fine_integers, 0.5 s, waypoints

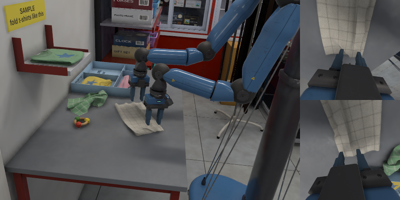R 588 -72 863, 6 3 -100, 91 40 7, 40. L 489 143 863, 6 3 -100, -91 -40 -7, 40. Base. Camera 457 1141 1443, 5 -90 -43, -99 -8 7
58811,-7171,86325,16956,25980,878,3985,48861,14336,86295,-25817,16839,-606,4002,0,0,0

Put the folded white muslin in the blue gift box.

53422,-5694,86783,23535,20346,813,4035,56695,13969,86768,-20338,23707,-873,4002,6,-13,-1
